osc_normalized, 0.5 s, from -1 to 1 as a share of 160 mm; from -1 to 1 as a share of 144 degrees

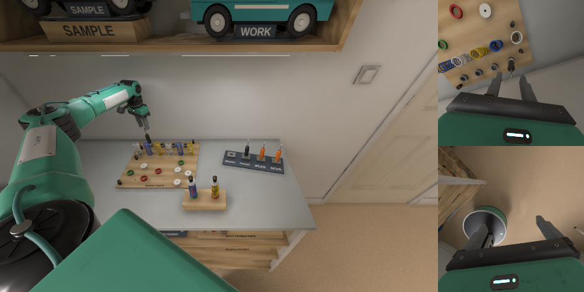R 413 -428 145, 0 0 -100, 0 -100 0, 110. L 552 769 153, 0 0 -100, 0 100 0, 40. Base. Head 31 41. Camera 126 44 661, 64 38 -66, 51 -86 0

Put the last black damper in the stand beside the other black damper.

[0.000, 0.000, 0.000, 0.000, 0.000, 0.000, -1.00, -0.005, -0.004, -0.383, 0.000, 0.000, 0.000, 0.28, 0.000, 0.000, 0.000, 0.000, 0.000]
